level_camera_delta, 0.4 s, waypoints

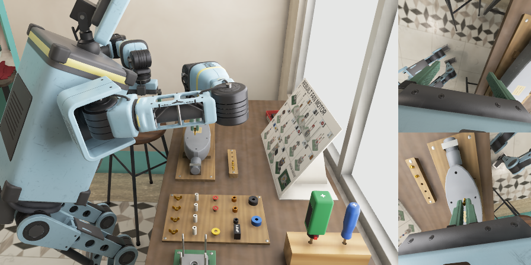R -17 596 1090, 0 100 -2, -100 0 4, 8. L -223 591 1238, 0 100 0, 100 0 -5, 110. Base. Camera 716, 0 49 87, 100 0 0

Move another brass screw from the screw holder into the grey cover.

R471511513500500500492 L500500500500500500501 B500500500
